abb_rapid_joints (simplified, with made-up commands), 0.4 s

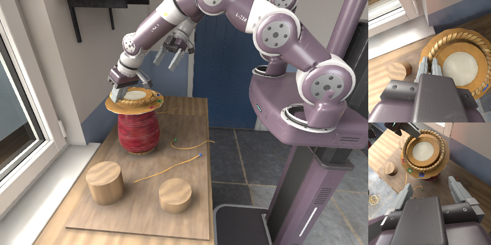R joints 20 2 46 86 61 46 -112, 506 -200 358, 44 50 -74, 74 -67 -1, 94. L joints -17 53 -2 76 -1 25 -13, 650 9 291, 45 -13 -88, -49 -86 -12, 13. Torso joints 811. Base. Camera 358 675 616, 5 -85 -53, -100 -8 2
T_ROB_R: MoveAbsJ [19.5,2.4,46.4,85.9,60.6,45.5,-112.2], v10, fine, tool0;
T_ROB_R: g_MoveTo 94.0;
T_ROB_L: MoveAbsJ [-17.2,52.9,-2.3,76.3,-1.2,24.9,-13.4], v10, fine, tool0;
T_ROB_L: g_MoveTo 13.3;
Set_torso [810.5];
Set_base [0.0,0.0,0.0];

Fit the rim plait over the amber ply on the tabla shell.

T_ROB_R: MoveAbsJ [19.3,2.1,46.9,86.7,60.4,44.7,-112.0], v10, fine, tool0;
T_ROB_L: MoveAbsJ [-17.3,52.1,-2.5,76.7,-1.8,25.4,-12.8], v10, fine, tool0;
T_ROB_L: g_MoveTo 23.8;
Set_base [-0.1,0.2,0.0];
